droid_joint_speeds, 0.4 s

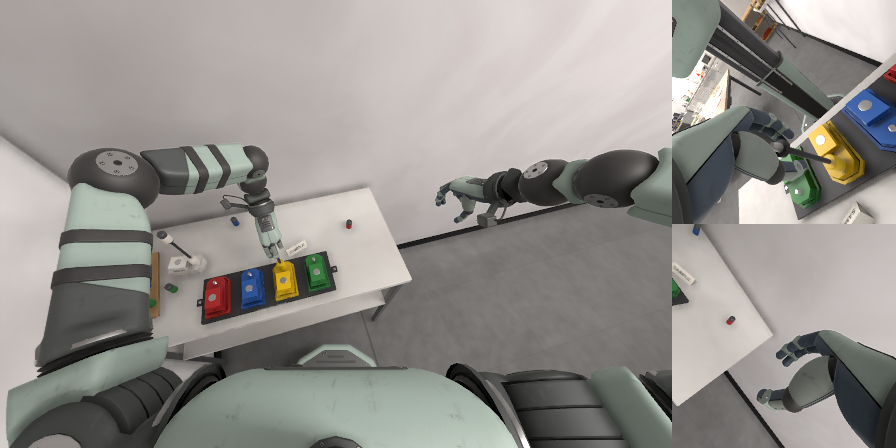R joints 169 48 6 126 24 -7 -53, 450 -272 1131, 0 1 -100, 91 42 0, 43, tips 13 11 104, 20 67 106, 6 67 105, -8 34 55. L joints 107 22 49 80 69 -57 162, 425 180 985, 0 0 -100, 93 36 0, 29, tips 12 -18 105, 20 -60 105, 5 -60 105, -8 -34 55. Torso joints 834. Base. Head 0 56. Camera 126 -2 1555, 56 0 -83, 0 -100 0

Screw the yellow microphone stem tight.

[0.00, -0.01, 0.01, -0.01, 0.00, -0.01, 0.01, 0.46, 0.000, 0.000, 0.000, 0.000, 0.000, 0.000, 0.000, 0.000, 0.000, 0.000, 0.000, 0.000, -0.46, 0.44, 0.95, 0.00, 0.48, 0.52, 0.36, 0.63, 0.000, 0.000, 0.000, 0.000, 0.000, 0.000, 0.000, 0.000, 0.000, 0.000, 0.000, 0.000, -0.003, 0.000, 0.000, 0.000, 0.00, 0.00]
